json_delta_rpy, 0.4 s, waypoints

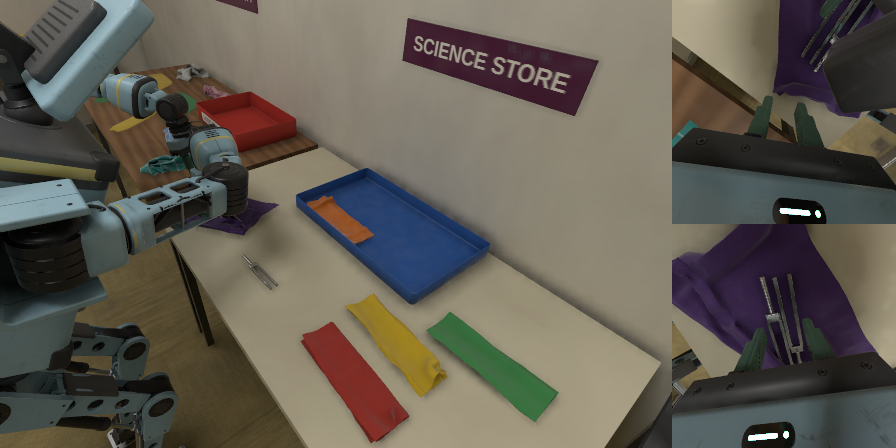R 483 124 41, 1 1 -100, 100 6 1, 50. L 487 260 82, 7 -20 -98, -91 -41 1, 31. Base. Camera 105 -842 714, 53 58 -62, 75 -66 2

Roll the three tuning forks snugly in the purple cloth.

{"right": {"position": {"x": -1.1, "y": -13.2, "z": -1.7}, "grip": 0.49}}
